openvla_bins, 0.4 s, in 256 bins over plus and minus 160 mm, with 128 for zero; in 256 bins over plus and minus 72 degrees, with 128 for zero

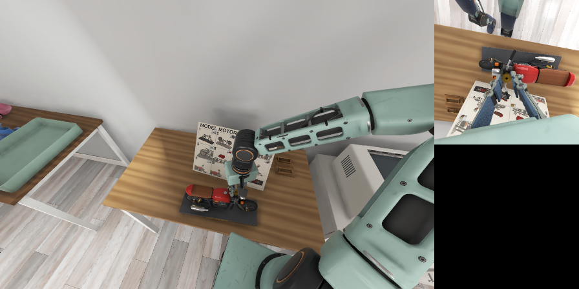R 77 187 617, 0 66 75, -97 17 -15, 23. Base. Camera 803, 0 -65 -76

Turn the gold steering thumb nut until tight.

128 128 128 128 186 194 31 128 128 128
